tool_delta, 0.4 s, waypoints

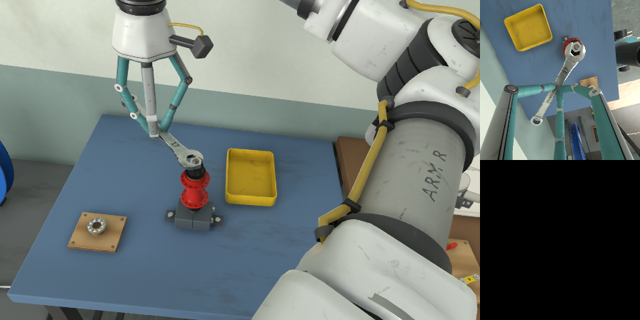R -98 390 433, 1 100 1, -76 1 -65, 4, tips 0 -18 197, 4 2 198, -3 2 198. Camera 554, 8 71 70, 99 -11 0

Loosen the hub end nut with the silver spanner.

R507498500500500502541t500527490i463479477m537479476
